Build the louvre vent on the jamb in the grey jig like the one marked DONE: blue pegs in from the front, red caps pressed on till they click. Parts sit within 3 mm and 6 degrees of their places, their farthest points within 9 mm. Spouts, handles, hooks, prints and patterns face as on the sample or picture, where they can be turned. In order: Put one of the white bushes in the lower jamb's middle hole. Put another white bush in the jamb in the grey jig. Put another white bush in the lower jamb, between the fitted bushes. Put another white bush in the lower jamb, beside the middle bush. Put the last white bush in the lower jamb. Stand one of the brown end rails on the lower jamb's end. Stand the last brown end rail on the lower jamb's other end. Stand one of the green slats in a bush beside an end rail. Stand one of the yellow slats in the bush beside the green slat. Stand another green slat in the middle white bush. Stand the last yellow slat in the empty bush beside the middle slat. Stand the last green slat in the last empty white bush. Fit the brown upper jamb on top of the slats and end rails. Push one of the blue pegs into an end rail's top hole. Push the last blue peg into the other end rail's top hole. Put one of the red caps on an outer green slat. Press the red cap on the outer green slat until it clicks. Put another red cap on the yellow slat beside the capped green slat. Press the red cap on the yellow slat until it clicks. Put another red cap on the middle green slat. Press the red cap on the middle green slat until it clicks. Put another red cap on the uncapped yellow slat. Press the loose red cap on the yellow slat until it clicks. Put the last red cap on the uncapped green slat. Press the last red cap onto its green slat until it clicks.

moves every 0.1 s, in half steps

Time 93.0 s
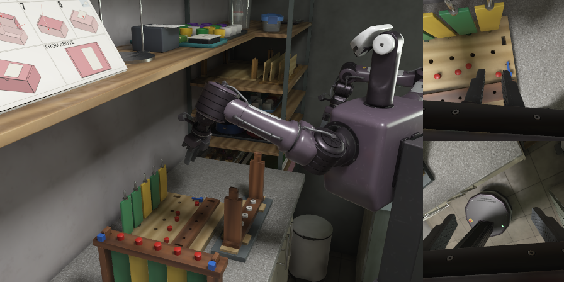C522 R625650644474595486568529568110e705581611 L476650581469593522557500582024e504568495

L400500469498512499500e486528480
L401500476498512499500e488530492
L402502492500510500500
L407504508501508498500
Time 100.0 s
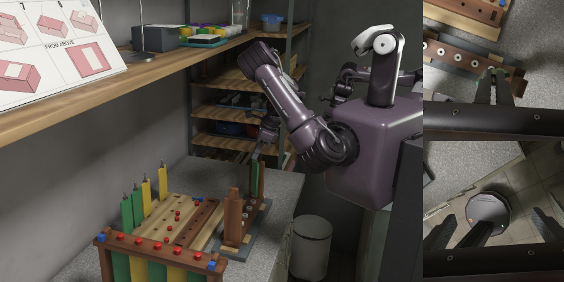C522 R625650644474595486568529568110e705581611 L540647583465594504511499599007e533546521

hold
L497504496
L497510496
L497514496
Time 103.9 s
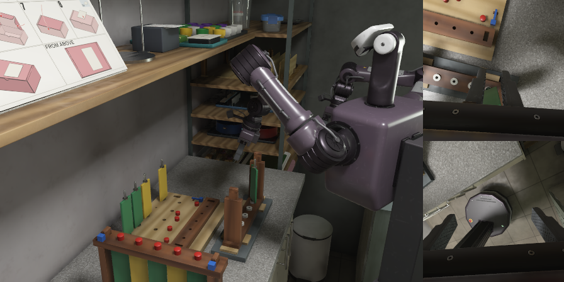C522 R625650644474595486568529568110e705580611 L521648587466594508522500598022e526549518

L392502503500522500500e438546467
L394504503500524500500e444546468
L396502503500526500500e456538472
L396502503500526500500e461542474
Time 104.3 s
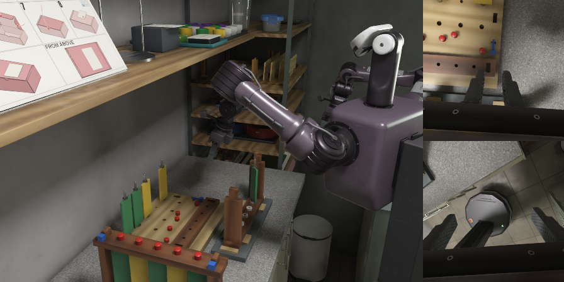C522 R625650644474595486568529568110e705581611 L497649589469594513539500592025e514558509

L396502503502524501500e461550479
L396504503500524500500e470544488
L394502506500524500500e479540501
L395502509500522500500e486544511
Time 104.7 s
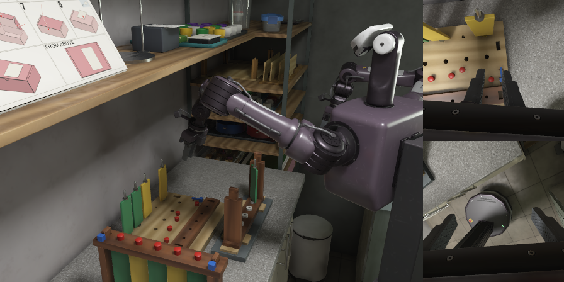C522 R625650644474595486568529568110e705580611 L477650590472594518553500585025e507568506

L402504514500520500500e496542531
L410504520502516501500e505540549
L434502521502512501500e509538549
L462500515
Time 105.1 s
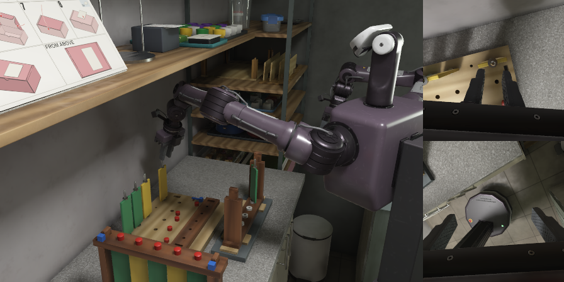C522 R625650644474596486568528568110e705581611 L454651594475594522565500576025e507576513

L484498505501504503500
L496498498
hold
hold
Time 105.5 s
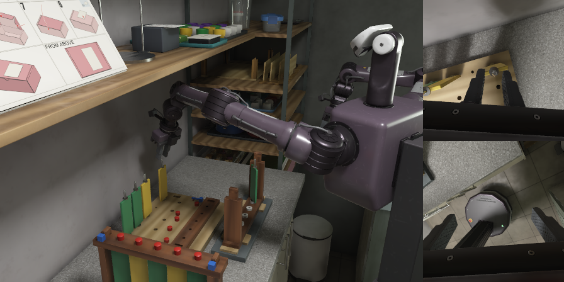C522 R625650644474595486568529568110e705581611 L451651595475594522566500575025e508577515

L498506499
L496516505
L495526506
L496532505
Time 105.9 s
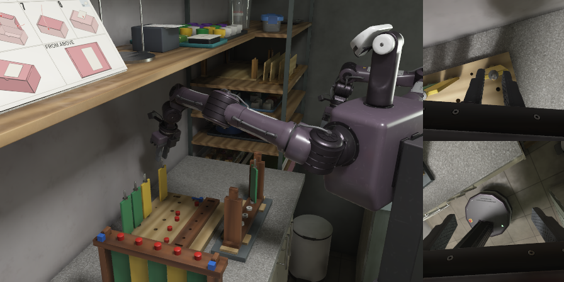C522 R625650644474595486568529568110e705581611 L451654597475594522566500575025e508580518

L498528499
L500520496
hold
L503502495
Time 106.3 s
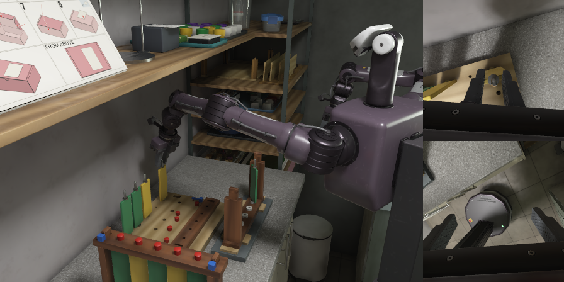C522 R625650644474595486568529568110e705581611 L450660597475594522566500575025e508582519

hold
L502498496501500498475
hold
hold
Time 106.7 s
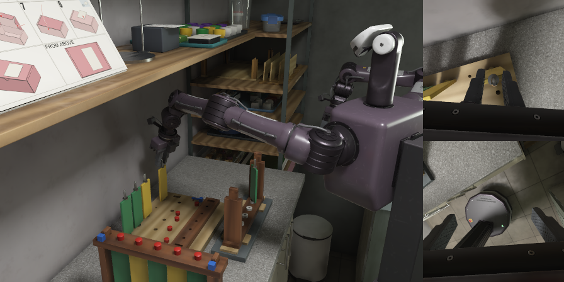C522 R625650644474595486568529568110e705581611 L450659597475594523566499575025e508582518

hold
hold
hold
hold
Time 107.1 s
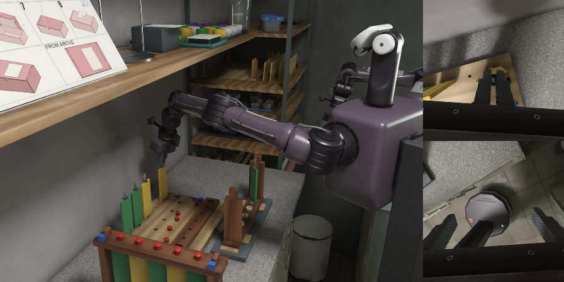C522 R625650644474595486568529568110e705581611 L450660597475594523566499575007e508582518

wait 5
L503500495
hold
hold
hold
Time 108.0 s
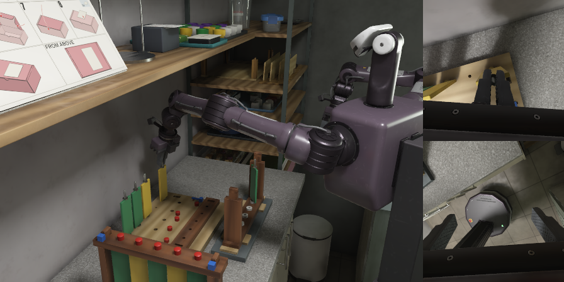C522 R625650644474595486568529568110e705581611 L450660597475594523566499575007e508582518

L503484495
L504464495
L510440494
L520430487
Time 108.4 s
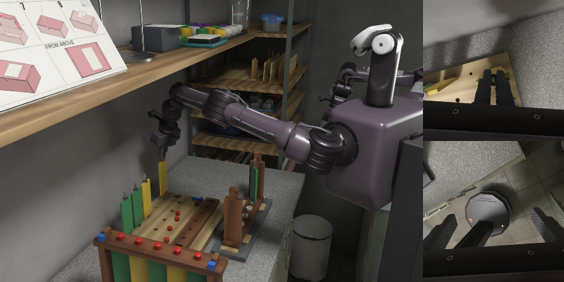C522 R625650644474596486568529568110e705581611 L451653597475594523566499575007e508578517

L546446478
L576472468500498500500
L593488465500490500500
L599494466498478499500
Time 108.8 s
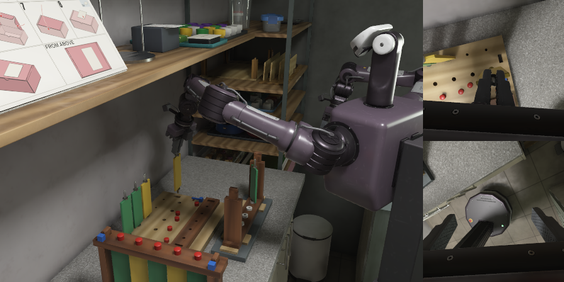C522 R625650643474595486568529568110e705581611 L468644591473594521562500579007e505572505

L596498472498470499500e503484488
L593498474500466500500e513472502
L588500474500464500500e519466511
L587498473500464500500e528456520
